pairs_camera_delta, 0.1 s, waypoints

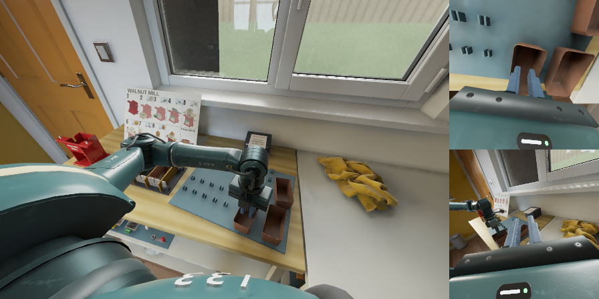R 410 120 269, -49 -55 67, 87 -31 38, 16. L 71 192 506, 1 78 63, 88 29 -38, 17. Base. Head 31 39. Camera 1324, 0 -78 -63

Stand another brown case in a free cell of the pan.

R: position x=+0 y=+0 z=+0 | L: position x=+0 y=+10 z=+8 rotation rx=+0.0 ry=-0.3 rz=-0.4 grip=+12 | base forward=+0 left=+0 turn_left=+0.0 | head pan=-0.1 tilt=+0.0
